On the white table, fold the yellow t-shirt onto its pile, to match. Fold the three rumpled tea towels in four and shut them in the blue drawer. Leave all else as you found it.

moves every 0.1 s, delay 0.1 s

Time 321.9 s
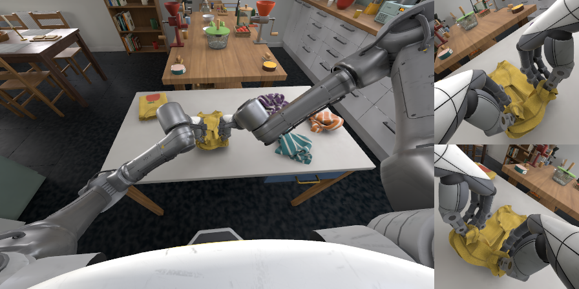C553 R505627353485598490472506596003t518544632i524563635m506563635r489559631e595528331 L481627352516598491487493401003t517457633i525437635m506437635r489442631e405622291

R500499499t501513495 Lt501485494
Rt501513495 Lt501485494
Rt501513495i499490497 Lt501485494
Rt501513495 Lt501485494
Rt501513495 Lt501485494
Rt501514495m500495498 Lt501485494
R500498501t501514495 L499498501t501485494
R500494507499500500500t501514495 L499494507t501485494
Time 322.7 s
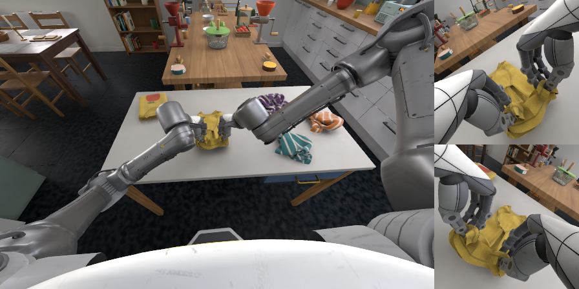C553 R505627353485598489472506596003t518544632i525563635m506563635r489559631e595528331 L481627352516598492487494401003t517457633i525437635m506437635r489442631e405622291

R499490513t501514495m500494498r500499500 L498490513499500500500t501485494
R499488519498500499500t501514495 L497487519498501499500t501485494
R499487523498500499500t501514495e489480499 L496486523498501499500t501485494
R499487525498500500500t501515494i498490496 L496487524498500500500t501485494
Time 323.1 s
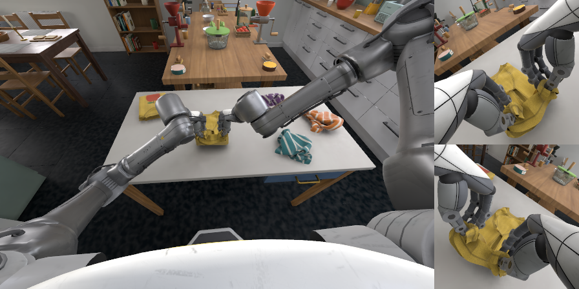C553 R505623360486598487472509596003t518544633i525563635m506563635r489558631e592522330 L480623358517598489486492401003t517457633i525437635m506437635r489442631e406617297

R498489525498500500500t501515494 L497489524498500500500t501485494
R498493525498500500500t501515494 L497492525t501485494
R498496525498500499500t501515494 L497496525499500500500t501485494
R498498526t501515494e481492504 L497498525498500500500t501485494
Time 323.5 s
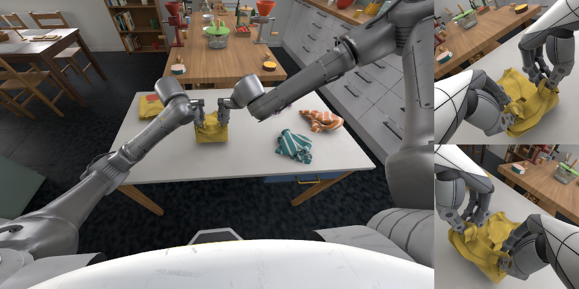C553 R504620370486598484472512595003t518544633i524563635m506563635r489558631e589517330 L479619368517598487486489402003t517457633i525437635m506437635r489442631e407613302

R498500526499500500500t501515494e481496505 L497500526498500499500t501485494
R498502527498500500500t501515494e484504507 L497503526498500499500t501485494
R498504527498500500500t501515494e484508508 L498504527499499500500t501485494
R498506526498500500500t501515494e482508508 L498506526499499500500t501485494
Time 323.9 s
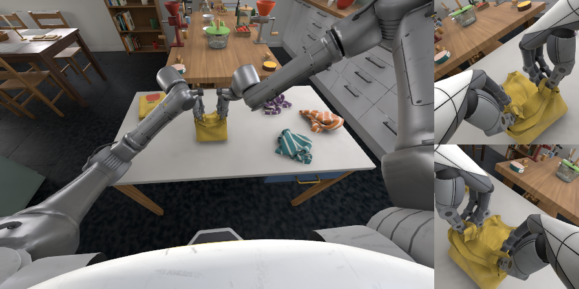C553 R503620383486597479472516595003t518544633i524563635m506562635r489558631e580516332 L478620381517597482486484402003t517457633i525437635m506437635r489442631e411607308

R498507525t501515494e482510508 L497507525499500500500t501485494
R497507524499500499500t501515494e483515509 L497508524498500500500t501485494
R498509523498501499500t501515494 L498510523t501485494
R498513522t501515494e486522509 L498513523499500500500t501485494
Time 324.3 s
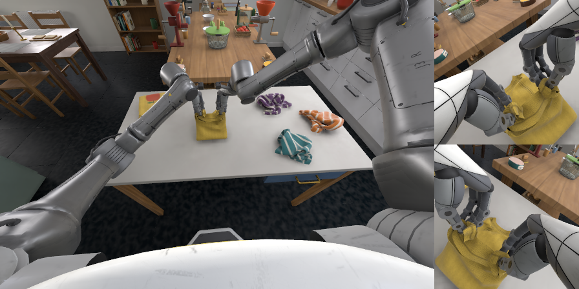C553 R502624394487596476472519594003t518544633i524563635m506562635r489558631e573520335 L477624392517596478486481403003t517457633i525437635m506437635r489442631e415602312

R498517521499500500500t501515494e488529510 L498517521498500500500t501485494
R499519519498500500500t501515494 L498520518498499500500t501485494
R498521515498500500500t501515494 L498521516499499500500t501485494
R498522512498500499500t501515494 L498522512498500500500t501485494
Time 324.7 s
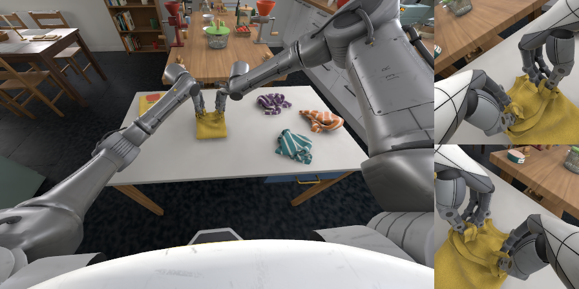C553 R502631402486595473472523593003t518544633i524563635m506562635r489558631e570529338 L477630400517595475486477404003t517457633i525437635m506437635r489442631e418600315

R499522509498501499500t501515494 L499523509498500500500t501485494
R499521506t501515494 L500522506499500500500t501485494
R500519504499500500500t501515494 L499520504499500500500t501485494
R500515502499500500500t501515494 L499515502499500500500t501485494
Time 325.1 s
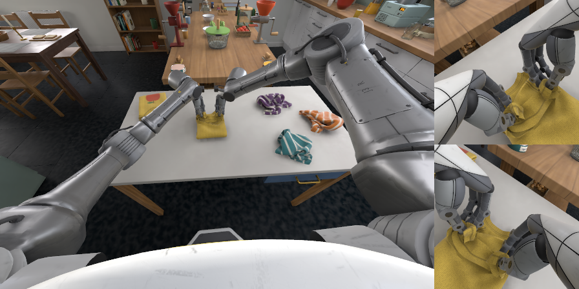C553 R501640406487594470473526593003t518544633i524563635m506562635r489558631e566539340 L476640405518594472486474404003t517457633i525437635m506437635r489442631e423599316

R500510500t501515494 L499510500t501485494
R500505498t501515494 L500505499t501485494
R500500498t501515494 L500501498t501485494
Rt501515494 Lt501485494
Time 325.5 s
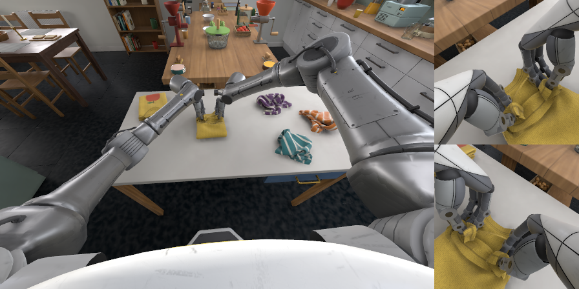C553 R501646407487594468473527592003t518544633i524563635m506562635r489558631e564545341 L476645405518594471486473405003t517457633i525437635m506437635r489442631e425600316

Rt501515494 Lt501485494
Rt501515494 Lt501485494
Rt501515494 Lt501485494
Rt501515494 Lt501485494
Rt501515494 Lt501485494
Rt501515494 Lt501485494
Rt501515494 Lt501485494
R500499499503500500500t501515494 L499500499502500500500t501485494
R500500498506500500500t501515494 L499500498505500500500t501485494
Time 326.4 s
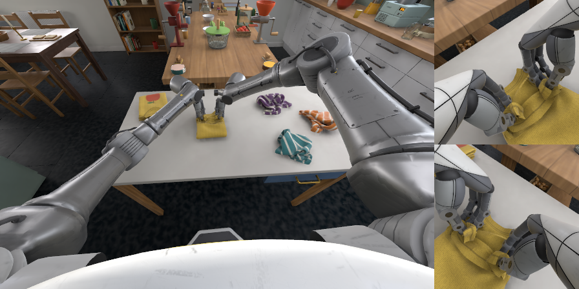C553 R501645408487594469473527592003t518544633i524563635m506562635r489558631e564544341 L476645406518594471486473405003t517457633i525437635m506437635r489442631e424601316

R500500497508500500500t501515494 L500500497509499501500t501485494
R500501495510500501500t501515494e512505499 L500501496511499501500t501485494
R500500495511500502500t500508497i500494498m500498499r499503501 L500500497512500501500t500491497i499506498m500501499r500497500
R501500496511500502500t499495500i500502500m500504500r499510501 L501499498511500501500t499504500i499498499m500495500r500490500
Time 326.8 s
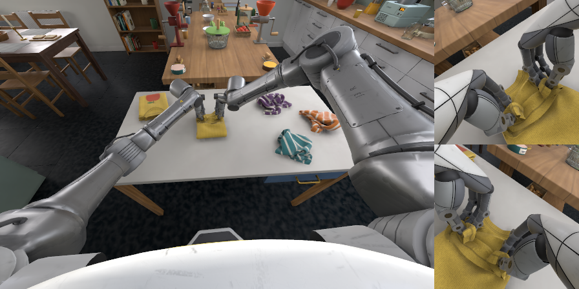C553 R501646408487597479472516595003t518544633i524563635m506562635r489558631e567542340 L476646406517597482487484402003t517457633i525437635m506437635r489442631e422605312

R501498498511499502500t498487501i501508500m500509500r500509500 L501497499510500500500t498513501i500492500m500492500r500488500
R501495499510500502500t497485502i500509501m500509500r500509499 L500494499509500500500t498514501i500491500m500492500r500490500
R500487498507500501500t498487501m500506500r500507500 L499487498507500500500t498512502r500494500
R500481497505500501500t500501501i500499500m500497500r500497500 L500481497506500500500t500498501i500501501m500502501r500503500
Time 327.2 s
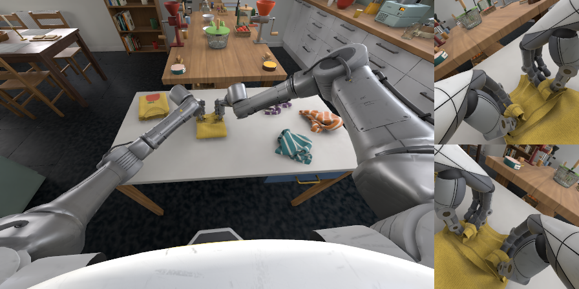C553 R501644408485599496472500596023t515532634i525571636m506571635r489569631e579550338 L476644406516599498487500401023t515469634i525429635m506429635r489430631e417610307

R500481497504500501500t501507500i500494500m500495500r500496500 L500482496505500500500t501494500i500507500m500507500
R501487496504500501500t501507500m500495500r500495500e505497499 L500487495504500501500t501492500i500508500m500510500r500505500e495498500
R500493492503500501500t501506500i500495500m500495500r500495500e505500499 L500493492503500501500t501494500i500506500m500505500r500505500
R501498487503500500500t501504500i500495500m500495500r500496500 L501497487502500500500t500497499i500502500m501500500r500506500
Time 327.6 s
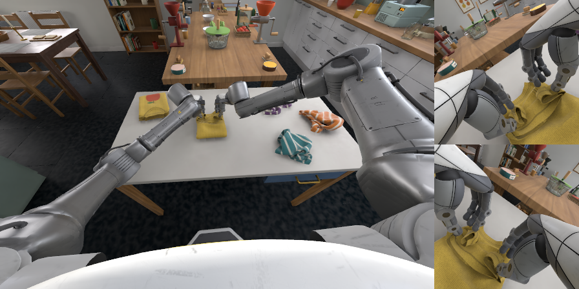C553 R501638407484599503472493596015t516536634i525566636m506567635r489566631e583549337 L476638405515599505487507401012t516464635i525435635m506436635r489434631e415611306

R502500481503500500500t500504499i500496499m500499500r500495500 L501500481502500500500t501489497i499506498m500502499r500507500
R502500477502500500500t501512496i499492497m500497498r500499500 L502499478503500500500t500499500i500502500m500501500r500502500
R501499477502500500500t500501500i500498500m500499500 L502500478503500500500t500493498i499505499m500503499r500503500
R501500479502500500500t500506498i500496499m500497499 L501501479502501500500t501489496i499507498m500504499r500503500
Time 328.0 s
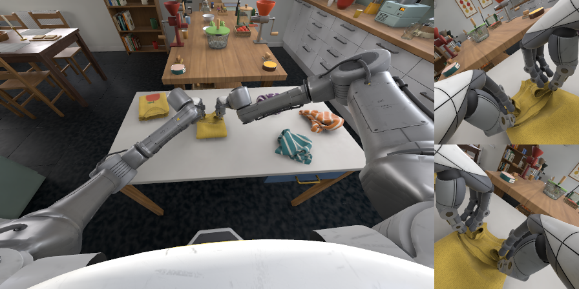C553 R502637399484599506472489595000t518544633i524559634m506563634r489561631e589552335 L476637397515598510488511401003t517458633i525439635m506438635r489440631e412616300

R501503484502500501500t500510496i499494498m500496499r500501500 L501503484501501500500t499503501i500499500m500500501r500498500
R501507489t499496501i500502500m500500501 L500506488501500500500m500499501
R500513492i500504501m500501501 L501512492
R500517494e496512501 L500517494
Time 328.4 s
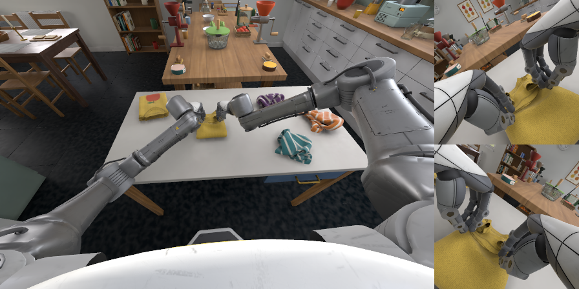C553 R502640394483598509472487595000t518545633i524559634m506561635r489562631e592556334 L477640392515598512487514402004t517459634i524439635m506439635r489438631e411620296

R500516496e497511500 L500516497
R500513498 L499513498
R500509499 L500509499
R500507499 L500508499
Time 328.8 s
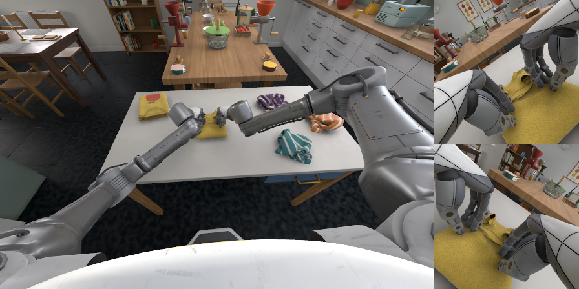C553 R502647392483598508472487595006t517540634i524561635m506561635r489562631e591561334 L477647391515598511487513402005t517460634i525439635m506438635r489438631e411623293

R500503499
hold
hold
hold
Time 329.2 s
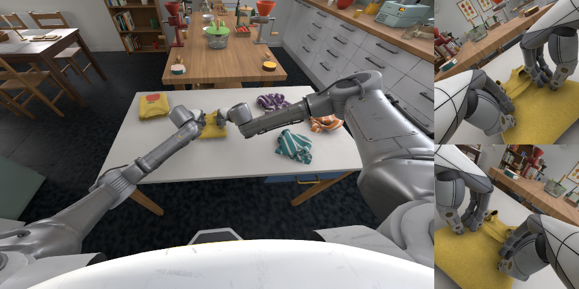C553 R502648393483598509472487595006t517540634i524561635m506561635r489562631e591562334 L477648391515598512487513402005t517460634i525439635m506438635r489438631e411623293

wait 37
R500500499
L500500499
R499501499
R499501499 L500500499
R499501499 L500500499
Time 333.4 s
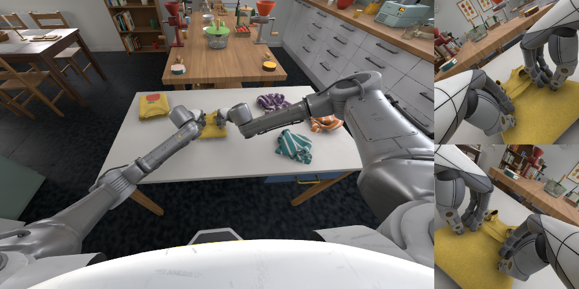C553 R502649393483598509472487595005t517540634i524561635m506561635r489562631e591562334 L477648391515598512487513402005t517460634i525439635m506438635r489438631e411623293

R499501499 L500501499
R500501500t499496500i500503500m500504500r500503500 L500500500t499503500i500497500m500497500r500497500
R500500502t499493500i500505500m500507500r500505500 L500499502t499506500i500495500m500495500r500495500
R499499504t499495501i500503501m500506501r500503500 L499499504t499504500i500497500m500498500r500498500
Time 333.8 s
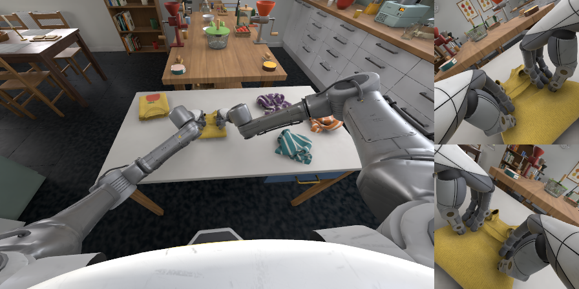C553 R502649393483598509472487595006t517539634i524562635m506562635r489563631e591563334 L477649391515598511487513402006t517461634i525438635m506438635r489437631e412623293

R499499505t499492501i500505501m500508501r500504500 L499500505t499507499i500496500m500496500r500496500
R500500505t499493500m500506501r500503500 L499500505t499505500r500498500
R500500505t498490500i500507500m500510501r500506500 L500499504t499508500i500494501m500493501r500494500
R500500505t499495500i500502500m500505501r500502500 L500499504t499505500i500497500r500497500
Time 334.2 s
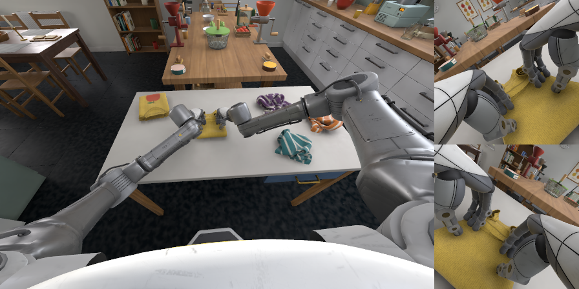C553 R502649395483598508472487595021t515532634i524568636m506570635r488568631e590563334 L477649393515598511487513402019t516468634i524433635m506433635r489432631e412622295

R499500505t499493500i500504500m500506500r500504500 L499499505t499507500i500494500m500491500r500494500
R499500504t499494500i500503500m500504500r500503500 L499500505i500497500m500496500r500497500
R499500504t499491500i500507500m500508500r500507500 L500500504t499507500i500494501m500495500r500494500
R500500505t499494500i500504500m500505500r500504500 L500499504i500496500m500498500
